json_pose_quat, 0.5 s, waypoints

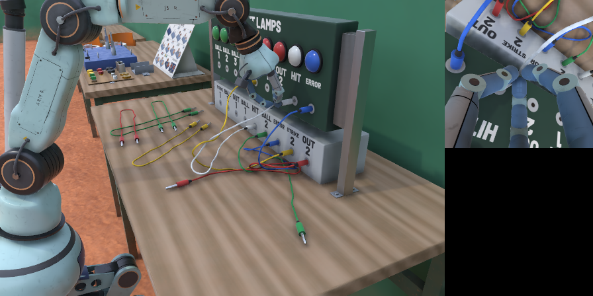R 568 -196 190, 43 -1 -90, -8 100 -5, 4, tips 0 -10 148, 10 6 148, -7 5 147. Base. Camera 114 -923 473, 35 83 -43, 91 -41 -3
{"arm": {"position": [0.568, -0.196, 0.190], "rotation": [0.220, -0.044, 0.974, -0.016], "gripper": 0.004, "thumb": [0.000, -0.010, 0.148], "index": [0.010, 0.006, 0.148], "middle": [-0.007, 0.005, 0.147]}, "base": [0.000, 0.000, 0.000]}

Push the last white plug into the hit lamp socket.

{"arm": {"position": [0.596, -0.194, 0.189], "rotation": [0.222, -0.045, 0.974, -0.016], "gripper": 0.000, "thumb": [0.000, -0.001, 0.144], "index": [0.000, 0.000, 0.142], "middle": [0.000, 0.000, 0.143]}}
